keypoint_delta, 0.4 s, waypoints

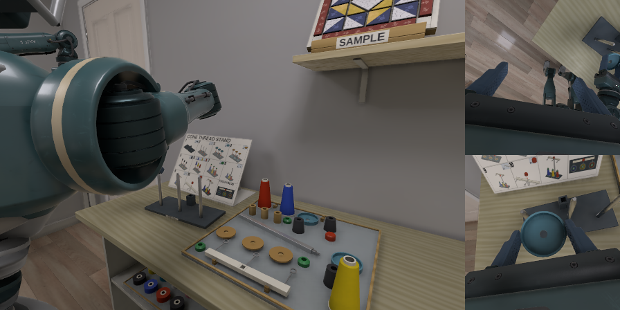R -294 223 790, 33 74 58, 87 1 -50, 73. L -581 -14 850, 0 100 0, 98 0 -20, 110. Base. Camera 1217, 0 22 98, 100 1 0

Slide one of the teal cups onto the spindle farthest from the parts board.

R496506567507501495497501500 L500500500
